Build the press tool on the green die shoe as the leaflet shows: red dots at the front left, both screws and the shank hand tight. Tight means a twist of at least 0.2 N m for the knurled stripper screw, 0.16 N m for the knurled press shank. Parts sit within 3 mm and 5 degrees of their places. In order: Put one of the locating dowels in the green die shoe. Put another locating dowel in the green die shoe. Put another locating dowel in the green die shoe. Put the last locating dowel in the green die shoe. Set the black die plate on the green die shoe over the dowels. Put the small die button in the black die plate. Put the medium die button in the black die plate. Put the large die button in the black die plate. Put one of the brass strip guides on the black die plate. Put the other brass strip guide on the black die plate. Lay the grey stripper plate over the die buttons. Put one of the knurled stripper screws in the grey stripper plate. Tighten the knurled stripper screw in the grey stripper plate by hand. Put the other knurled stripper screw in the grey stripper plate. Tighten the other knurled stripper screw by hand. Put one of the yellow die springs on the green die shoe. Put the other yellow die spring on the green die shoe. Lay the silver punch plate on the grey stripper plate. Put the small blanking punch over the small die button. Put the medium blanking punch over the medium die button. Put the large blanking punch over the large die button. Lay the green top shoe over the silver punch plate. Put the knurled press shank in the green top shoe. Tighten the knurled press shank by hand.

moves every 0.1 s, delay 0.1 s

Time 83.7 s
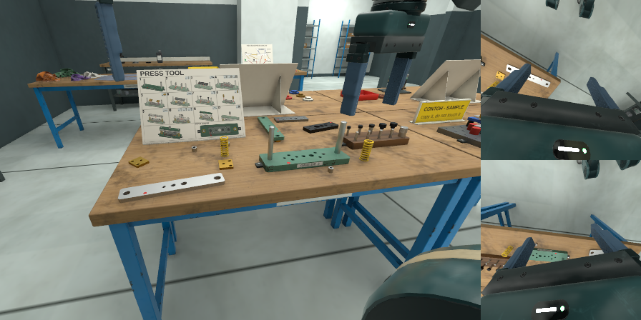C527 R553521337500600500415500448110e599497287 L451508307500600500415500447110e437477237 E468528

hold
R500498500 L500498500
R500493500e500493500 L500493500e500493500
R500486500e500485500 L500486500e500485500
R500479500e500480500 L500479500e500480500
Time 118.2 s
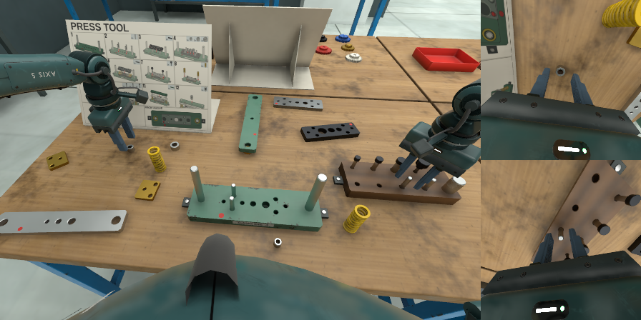C547 R597602323499600500438500579032e629534258 L420606363500600500489500401042e401526295 E495548

hold
R500500500500500500468
hold
hold
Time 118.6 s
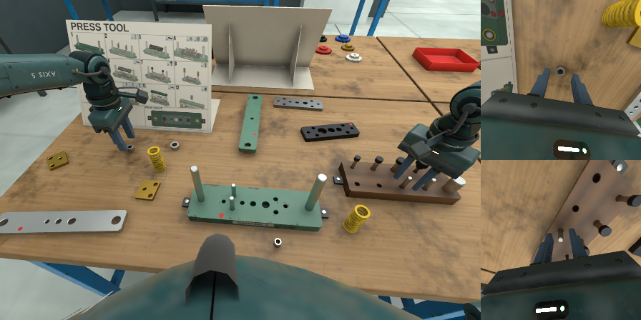C547 R597602323500600500438500579023e629534258 L420606363500600500489500401042e401526295 E495548

hold
hold
hold
hold
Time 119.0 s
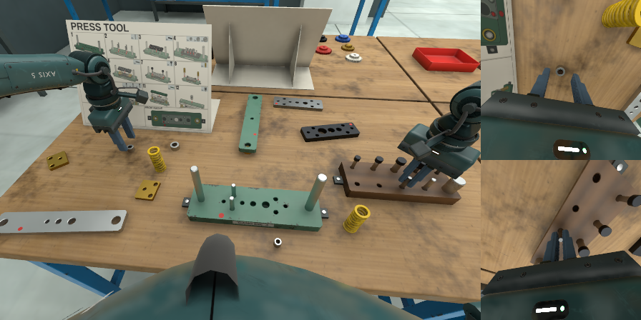C547 R597602323500600500438500579008e629534258 L420606363500600500489500401042e401526295 E495548

hold
R500493500
R500485500
R500477500
R499474500
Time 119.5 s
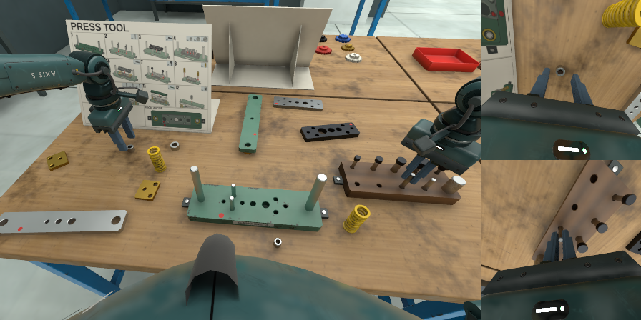C547 R597597323499600500438500579008e629534257 L420606363500600500490500401042e401526295 E495548

R494479501500503500500
R487487503500508499500
R478493505500512500500e495493515 Le500501500
R473497506500515500500
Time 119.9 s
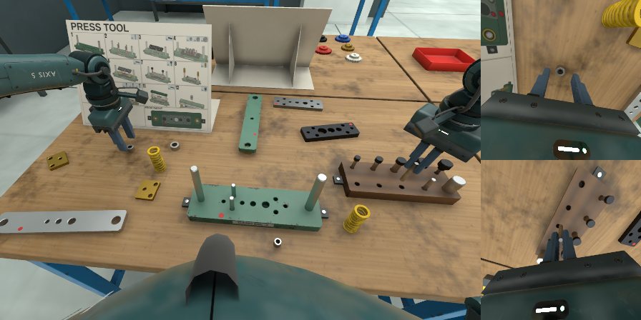C547 R593590324500600500444500583008e629533259 L420606363500600500489500401042e401526295 E495548

R470498507500517500500
R469500506500518500500
R468499506500518501500
R468498506500518501500
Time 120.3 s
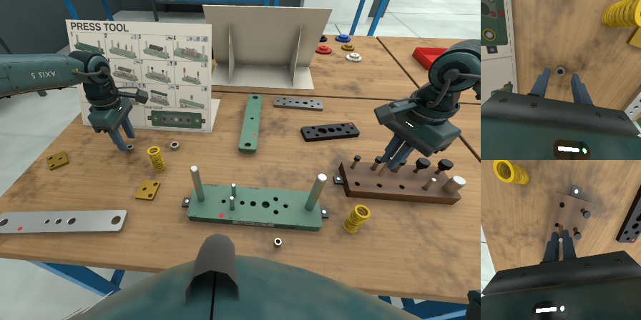C547 R580590327500600500467500595008e625530268 L420606363500600500490500401042e401526294 E495548

R469498505500518500500
R469499504500519500500
R469499502500519500500
R469499500500518500500
